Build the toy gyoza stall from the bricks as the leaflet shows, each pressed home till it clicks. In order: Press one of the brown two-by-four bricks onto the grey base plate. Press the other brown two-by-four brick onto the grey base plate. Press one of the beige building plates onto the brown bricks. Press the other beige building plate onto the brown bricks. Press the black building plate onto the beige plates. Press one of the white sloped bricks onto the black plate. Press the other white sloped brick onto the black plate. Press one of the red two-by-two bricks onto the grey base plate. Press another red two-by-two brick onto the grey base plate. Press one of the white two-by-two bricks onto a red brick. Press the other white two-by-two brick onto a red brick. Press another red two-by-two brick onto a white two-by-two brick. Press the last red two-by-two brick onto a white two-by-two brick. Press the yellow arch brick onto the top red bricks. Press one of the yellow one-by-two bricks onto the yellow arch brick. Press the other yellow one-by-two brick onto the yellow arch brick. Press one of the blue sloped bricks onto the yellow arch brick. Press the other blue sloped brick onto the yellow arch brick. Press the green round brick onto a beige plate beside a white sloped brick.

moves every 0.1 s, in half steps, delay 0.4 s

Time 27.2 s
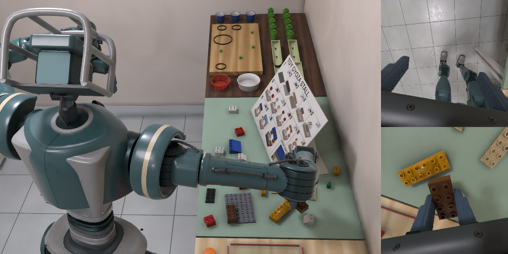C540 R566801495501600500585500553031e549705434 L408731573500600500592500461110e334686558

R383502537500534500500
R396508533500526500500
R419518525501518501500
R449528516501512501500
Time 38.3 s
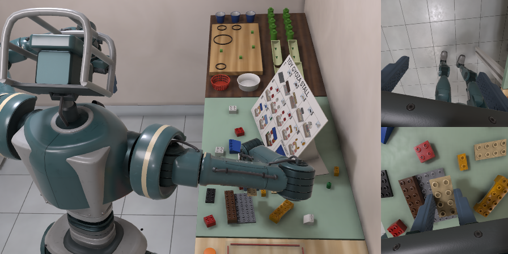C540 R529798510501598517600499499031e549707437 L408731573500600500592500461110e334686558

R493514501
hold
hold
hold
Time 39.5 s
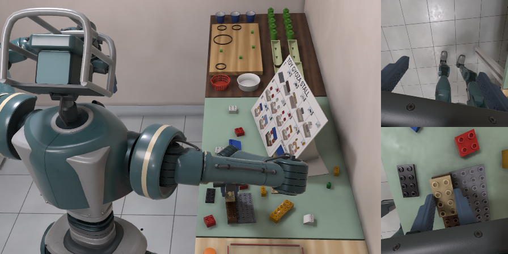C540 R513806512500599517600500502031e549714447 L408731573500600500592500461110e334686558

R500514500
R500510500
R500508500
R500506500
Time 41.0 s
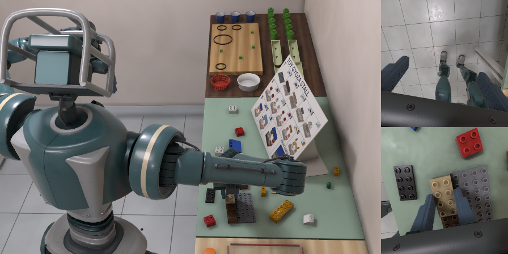C540 R513809512499598518600500503031e548716448 L407731573500600500592500461110e334686558

R500502500
R500500500
hold
hold
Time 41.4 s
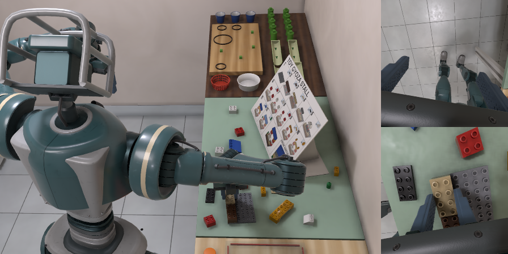C540 R513810512499598518600500503031e548717448 L407731573500600500592500461110e334686558

R500498500499500501511
R500500500
hold
hold
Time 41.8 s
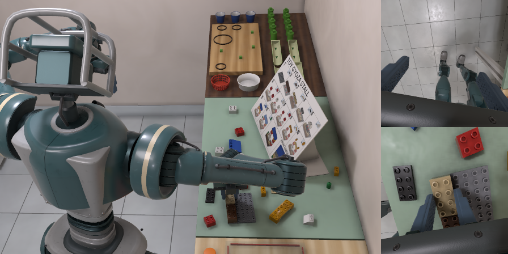C540 R513810512499598518600501503031e548717447 L407731573500600500592500461110e334686558

R500494500500498500500
R503464500500492500500
R511434503497480500500
R535436508494460500500
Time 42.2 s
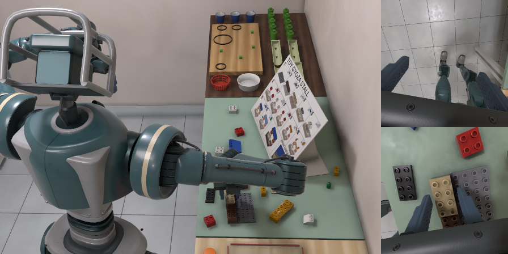C540 R513810512498598517600501503042e548716448 L408731573500600500592500461110e334686558

R559458516493442498500
R569482517493434498500e504476507
R569500517492432497500e501490521
R566510517493430496500e499500525
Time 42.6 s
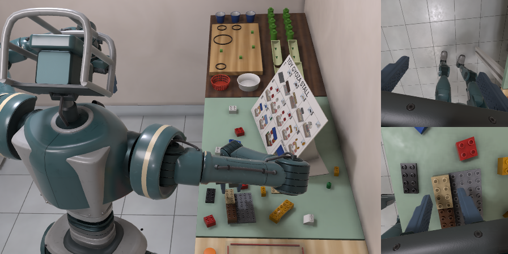C540 R515800513497599516599501514042e549713445 L408731573500600500592500461110e334686558

R563514514493430496500
R565516516493430493500
R569518517496432493500
R573520519497432491500
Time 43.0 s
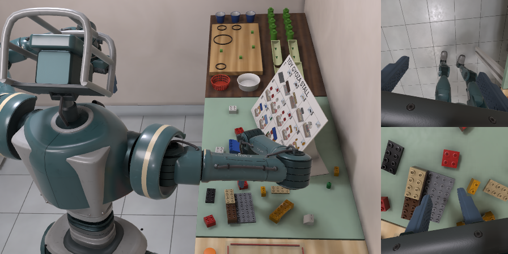C540 R531797517493599508580501559042e550708446 L408731573500600500592500461110e334686558

R576520519499436493500
R567518519500452494500
R555514514500470494500
R530508508500486497500
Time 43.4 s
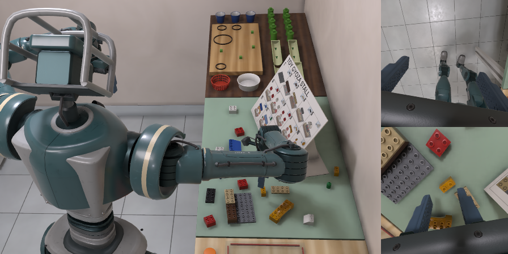C540 R546801520496600501540501592042e549710453 L408731573500600500592500461110e334686558

R508502503
hold
hold
R501530499500498500500
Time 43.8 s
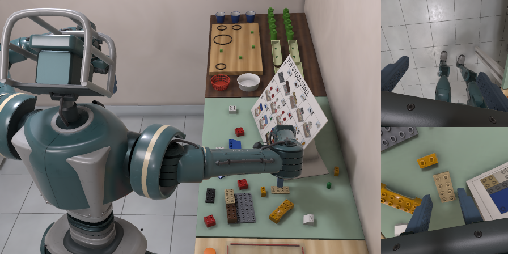C540 R559805524500600500510500600042e548712459 L408731573500600500592500461110e334686558

R503558494
R502556496501498499500
R500536500
R499520501
R500512500
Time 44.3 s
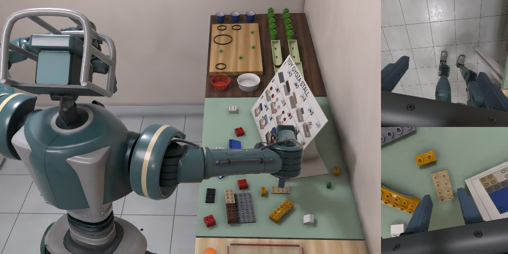C540 R560807524500600500509500600042e547714460 L407731573500600500592500461110e334686558

R500506500
R500502500
hold
hold
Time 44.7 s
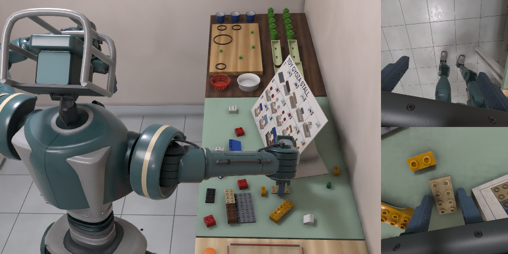C540 R560816523500600501508499600042e545718463 L408731573500600500592500461110e334686558

R500500500500500500460
R500500500500500500460
R500500500500500500461
hold
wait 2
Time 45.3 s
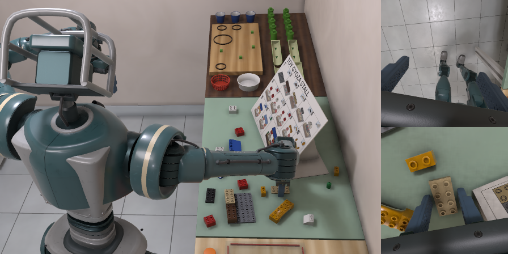C540 R560817523500600500508499600039e545719463 L408731573500600500592500461110e334686558

R499484499500502500500
R494456497500508500500
R479438487500522500500
R455440473500542500500
R439454464500556500500e514466454
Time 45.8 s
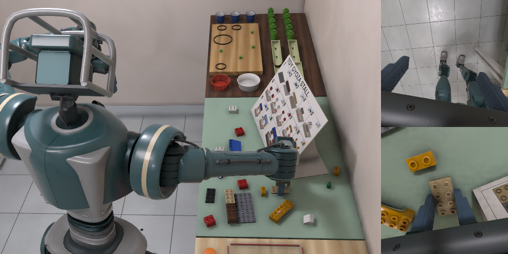C540 R560817523500600500508500600031e545719463 L408731573500600500592500461110e334686558

R436472462499560501500e509472463
R437486463499562501500e505486468
R439494464500562500500
R440496463500562500500
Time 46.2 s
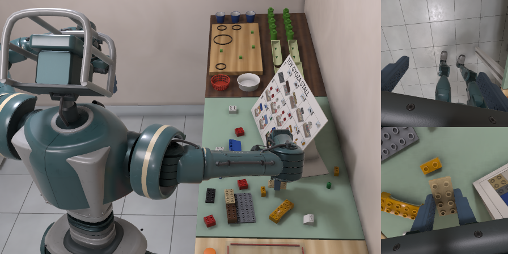C540 R555806520501600501525499597031e548712455 L408731573500600500592500461110e334686558

R442498465500562500500
R439498464500562500500
R437500463500562500500
R433504461500560500500
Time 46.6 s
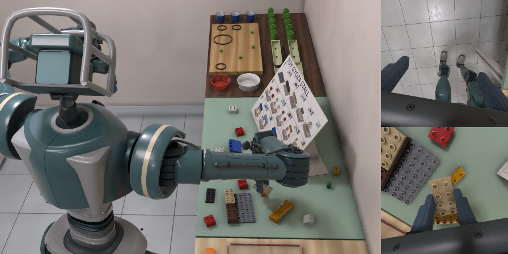C540 R540801512501600500566499575031e550708447 L408731573500600500592500461110e334686558

R432508460500556500500
R443518466500544500500
R462528478500528500500
R481526488500514500500
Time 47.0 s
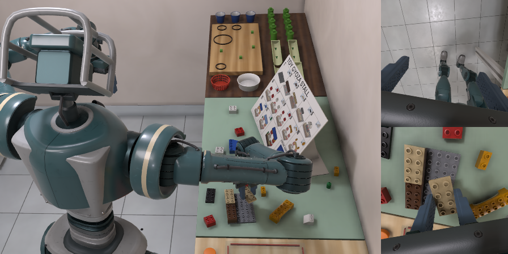C540 R527801504500600500593500537031e550709442 L408731573500600500592500461110e334686558

R493512496500506500500
hold
R500500500
hold
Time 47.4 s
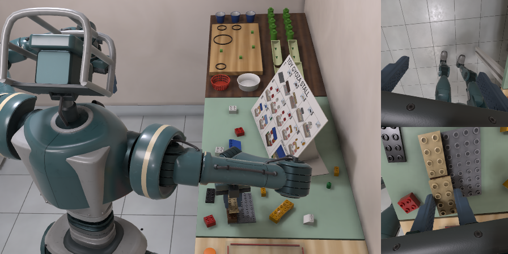C540 R514804497500600500600500506031e549711442 L408731573500600500592500461110e334686558

R500504500501500501500
R501510499
R503514497500500503500
R501512499
R500510500
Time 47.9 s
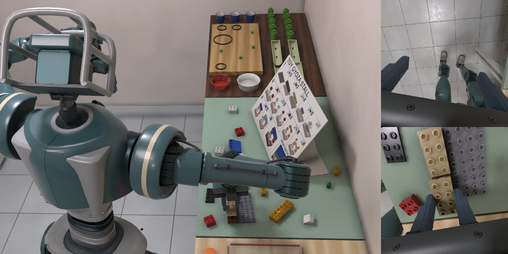C540 R513806496500600500600500503031e549712442 L408731573500600500592500461110e334686558

R499508501
R501506501
hold
hold
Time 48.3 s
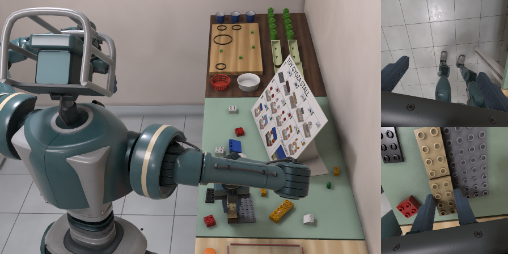C540 R514808496499600500600501503031e549713442 L408731573500600500592500461110e334686558

R500502500
hold
R500504500
R500510500
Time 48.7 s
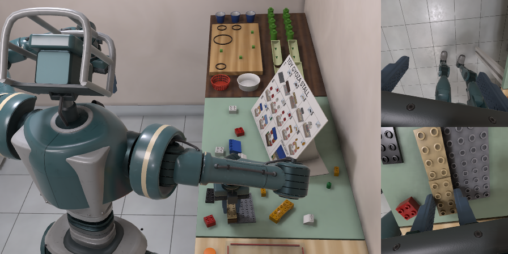C540 R514809496499600500600501503031e549714442 L407731573500600500592500461110e334686558

R500518500
R500526500
R500530500e498510513
Re500504511
R500520500
R500510500
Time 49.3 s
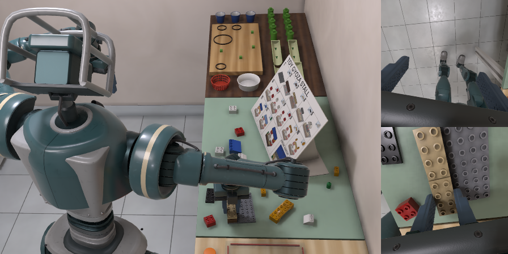C540 R514810496499600500600501503031e549714443 L407731573500600500592500461110e334686558

R500504500
R500500500
R500498500
hold
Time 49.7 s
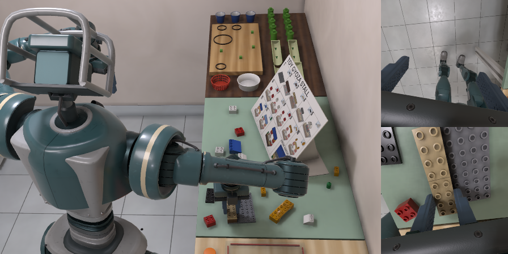C540 R514810496499600500600501503031e549713444 L407731573500600500592500461110e334686558

hold
R501498501500500500517
hold
R500500500
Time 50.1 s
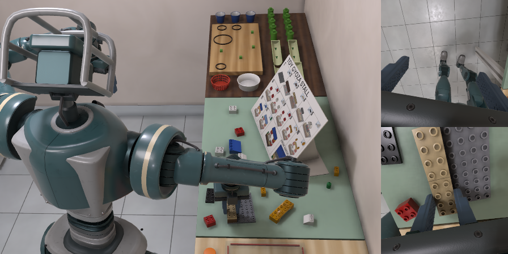C540 R514810496499600500600501503031e549713443 L408731573500600500592500461110e334686558

hold
R500496500
R497468503
R491440511501504499500
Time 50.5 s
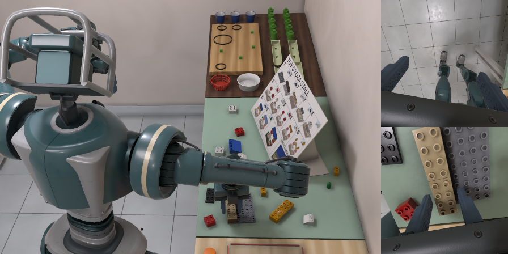C540 R514810496499600500600501503046e549713443 L408731573500600500592500461110e334686558

R469446543501510499500
R447468578500516500500
R438500589499518499500
R443524582499516499500e475536601
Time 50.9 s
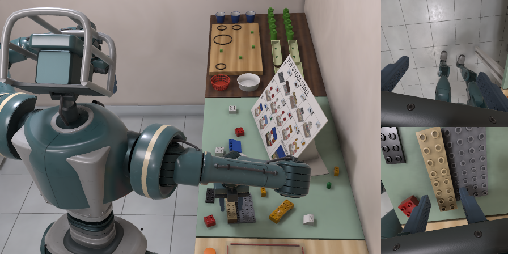C540 R514805497499600500600501502048e549712442 L408731573500600500592500461110e334686558

R456530561500510500500
R469522543500506500500
R482512522
hold
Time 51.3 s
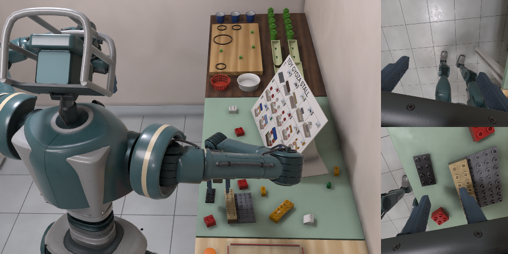C540 R503801513500600500600500491048e547716455 L408731573500600500592500461110e334686558

hold
hold
hold
R500530497
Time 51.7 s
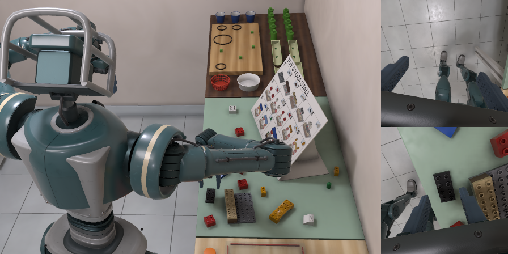C540 R497805521500600499599500487048e543721468 L408731573500600500592500461110e334686558

R499556493
R499554493
R499536499
R500522500501500499500
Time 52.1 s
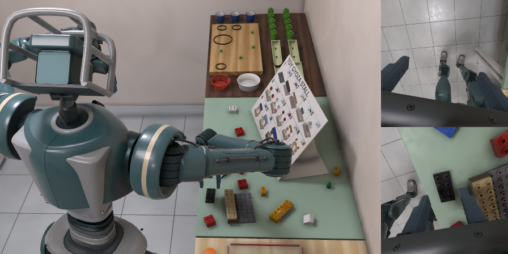C540 R497805521500600500599500487048e543721468 L408731573500600500592500461110e334686558

R500512500
R500506500
hold
hold
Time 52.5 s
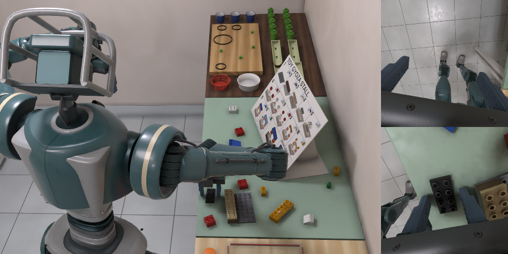C540 R497816520500600500599500487048e541725469 L408731573500600500592500461110e334686558

R500502500500500500460
R500502500500500500460
R503502500500500500460
R503502500499500499465
hold
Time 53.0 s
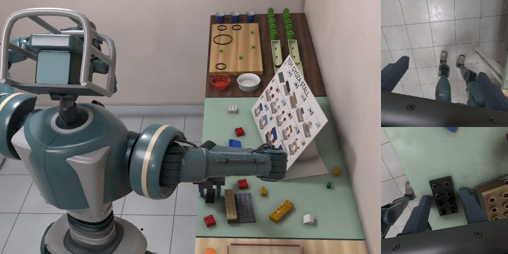C540 R497816519500600500599500487047e540726469 L408731573500600500592500461110e334686558

hold
R501488499
R503462497500498500500
R516444488500494500500
